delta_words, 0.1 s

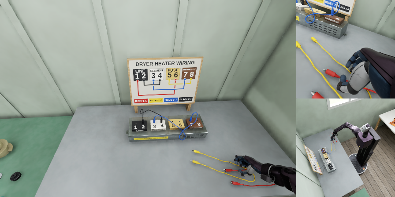R 430 683 249, -42 91 0, 0 0 100, 12, tips 14 22 90, 14 57 91, 6 36 63, -8 34 55, -18 33 50. Base. Head -3 42. Camera 1538, 0 67 74, 100 0 0

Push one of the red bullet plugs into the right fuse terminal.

R left 21 down 21 away 1 tipaway 0i500500500m500500500r500500499l501500500 B500500500
